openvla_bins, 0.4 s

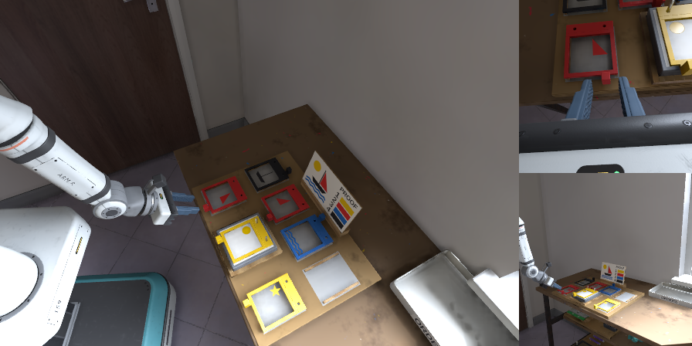R -193 89 805, 66 13 74, 45 72 -53, 33. Base. Camera 1548, 0 -59 -81

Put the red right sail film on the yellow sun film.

134 130 137 128 128 128 76 128 128 128
